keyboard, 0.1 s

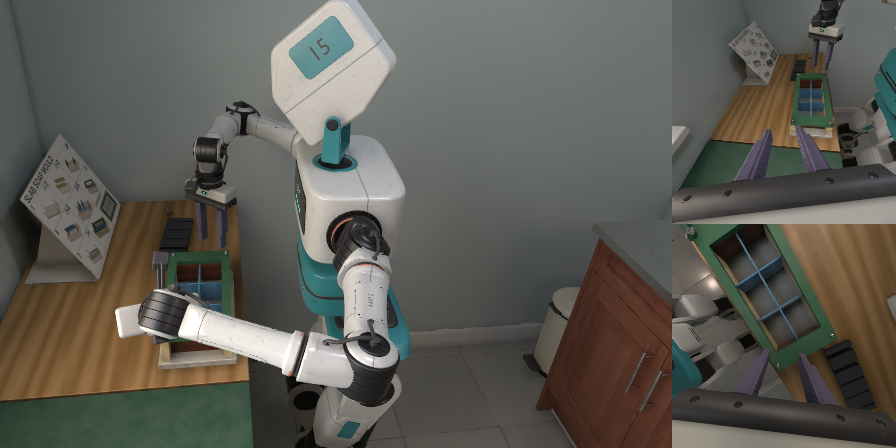R -268 847 1269, 0 100 -1, -88 0 48, 52. L -286 718 807, -31 64 70, 91 0 41, 44. Base. Camera 1004, 4 52 85, 100 -7 0

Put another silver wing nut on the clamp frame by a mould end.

R> a7 f2 w24 q2
